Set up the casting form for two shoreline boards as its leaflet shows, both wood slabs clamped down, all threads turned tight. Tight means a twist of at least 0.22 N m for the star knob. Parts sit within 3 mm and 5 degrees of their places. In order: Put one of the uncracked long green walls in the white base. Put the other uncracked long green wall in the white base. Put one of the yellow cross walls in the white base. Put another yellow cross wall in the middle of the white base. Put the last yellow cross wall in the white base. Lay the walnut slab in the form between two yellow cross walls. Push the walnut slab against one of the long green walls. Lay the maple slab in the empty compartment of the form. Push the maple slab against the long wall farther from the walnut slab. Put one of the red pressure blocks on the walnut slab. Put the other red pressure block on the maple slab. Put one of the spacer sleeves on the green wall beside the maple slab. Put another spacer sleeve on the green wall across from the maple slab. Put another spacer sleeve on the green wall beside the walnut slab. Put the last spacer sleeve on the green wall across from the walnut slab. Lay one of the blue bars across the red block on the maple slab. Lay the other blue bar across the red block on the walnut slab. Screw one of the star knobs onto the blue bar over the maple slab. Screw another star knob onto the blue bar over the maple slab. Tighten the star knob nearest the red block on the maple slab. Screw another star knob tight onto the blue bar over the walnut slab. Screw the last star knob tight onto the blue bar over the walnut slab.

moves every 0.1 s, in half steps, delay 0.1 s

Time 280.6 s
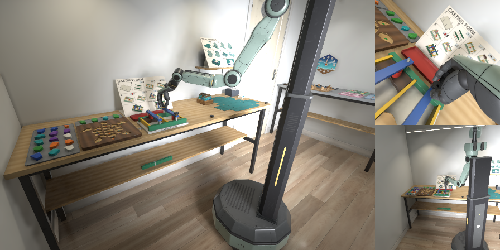C523 R463597568498600502429498570023t521535648i530577649m508579649r486551567e573541533

R498500500500562498500
R498500500500566498500
R500500500502564500500
R500500500502540500500
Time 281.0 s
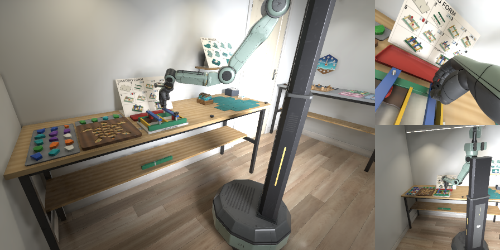C523 R462597568499600502469498595023t521535648i530577649m508579649r486551567e562535531

R500500500500514498500
Rt501524492i498487496
Rt500520494i499489497m500488495
Rt500516496i499491498m500490497
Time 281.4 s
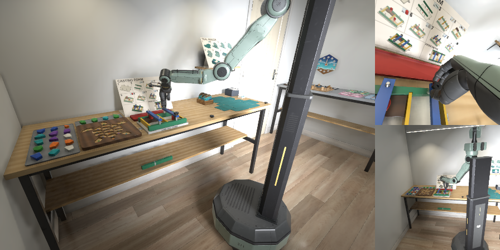C523 R462597568500600503487498599023t521535648i530577649m508579649r486551567e555531530

Rt500506499i499497499m500497499
R498498502500498500500t500501500i499500500m500501500
R491500516498488500500t500500499i499501500
R481500530498478500500i500501500m500501500
R473500538498474500500t501502499i500502500m500502500
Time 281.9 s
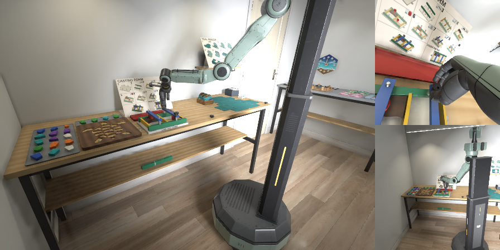C523 R461597570500600501481499598031t520528649i530577650m508580649r486551567e556531531

R469500539498472500500t501506499i500504500m500503500
R479500539500472500500t499508499i500505500m500505500r500499503
R497502537500472500500t495509498i500505500m500503500r500497507
R516500528498472502500t493505498r500497509
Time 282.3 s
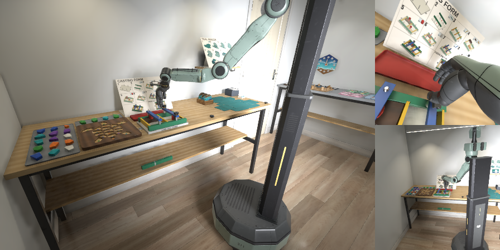C523 R455597576501600500461500592037t526527649i530582650m508584650r486551569e555530535

R525500515500472502500t490503499r500498508
R529502501500472500500t490497500i501501500r500500505
R524504489500472500500t492493501r500500503
R518504478500472500500t495490502
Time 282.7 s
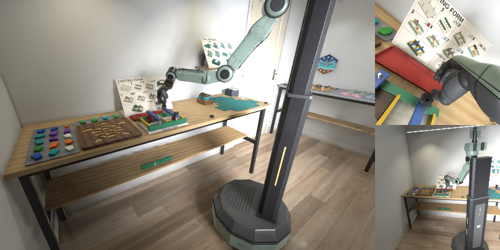C523 R460597579500600500444500583028t517537646i531584650m508584650r486548578e563535537

R510504467500470500500t499488502r500500501
R499502464500470500500t502489502
R491500463500472500500t505491502
R477500468500474502500t508495502
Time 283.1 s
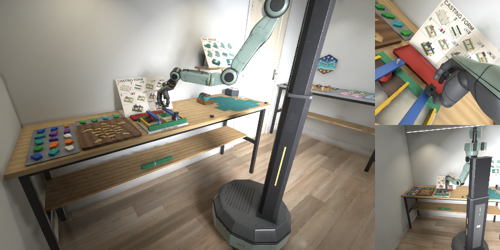C523 R461597573501600500427501568040t511525648i531585650m508584650r486548579e569539536

R469500478500474502500t510500501
R463498489498472502500t510504500
R463498499498472500500t508509500
R470498512500474500500t504512499
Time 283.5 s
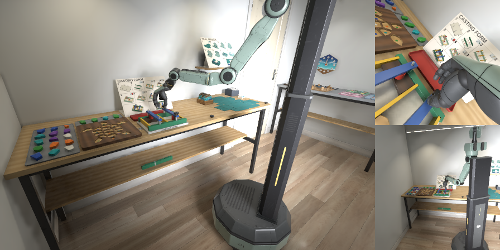C523 R454598568501600500413501549049t523517650i531585650m508584650r486548579e566537537

R478498521500474502500t500514499
R491498526500472502500t496513498
R504498530500472502500t493508499
R515498526500472502500
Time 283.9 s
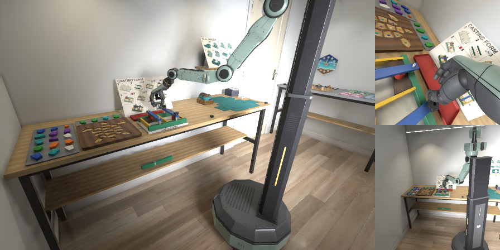C523 R451598571501600500406501533032t530533648i531585650m508584650r486548579e563535541

R525502515500472500500t489497500
R532504498500470500500t490492501
R531504484500470500500t493488502
R528504474498472500500t498485503
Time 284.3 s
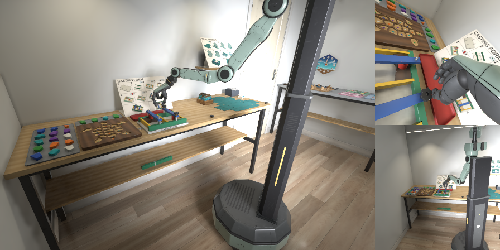C523 R456597574500600501401500512026t515539646i531585650m508584650r486548579e566536544

R520504466498472500500t502486502
R506504460500474500500t506491502
R494500458500476500500t509496501
R481498467498484500500t510502501
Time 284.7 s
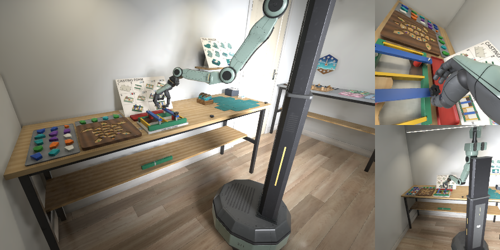C523 R459598566500600501401500490048t513518649i531585650m508584650r486548579e569538543

R474498481t509507500
R469498496t506511499
R467498507t502514499
R471498518t498515498
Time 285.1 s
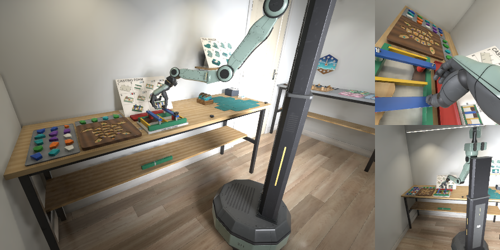C523 R454598563500600500401500487047t527518650i531585650m508584650r486548579e565536543

R481498528t495511499
R492498534t492508499
R505498536t490502500
R518502531t490496500
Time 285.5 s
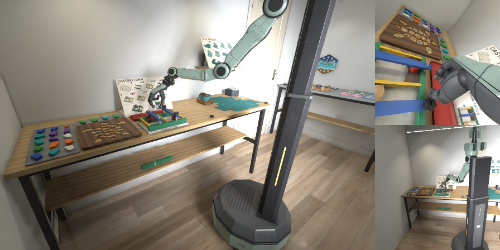C523 R451598568500600500401500488028t525538647i531585650m508584650r486548579e560532546

R528502519t491491501
R531504504t494488502
R531504492t499486502
R527504481t503487502
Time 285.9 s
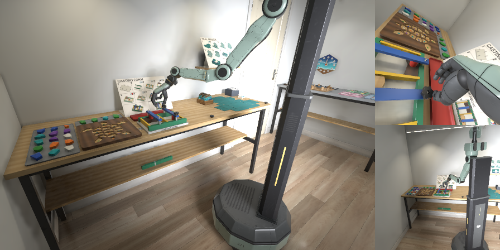C523 R457598572500600500401500487034t511532647i531585650m508584650r486548579e565535547

R519502474t506490502
R506502468t509495501
R494500469t509500501
R482500473t509505500
